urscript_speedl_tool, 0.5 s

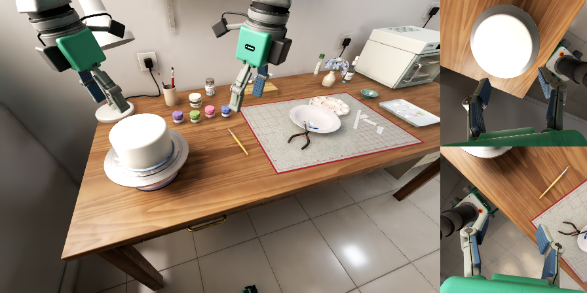R 58 201 354, -12 99 3, 63 5 78, 76. L -235 205 348, 11 99 7, 83 -5 -55, 76. Base. Head -9 44. Camera 495, 0 70 72, 100 0 0

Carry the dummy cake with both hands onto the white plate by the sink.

speedl(in_tool([0.206, -0.071, 0.136, 0.15, 0.15, -1.10]), a=5) # right
rq_move(89) # right
speedl(in_tool([-0.059, -0.132, 0.086, -0.14, 0.15, 1.11]), a=5) # left
rq_move(89) # left
set_base([0.000, -0.001, 0.000])
set_head([0.00, 0.00])
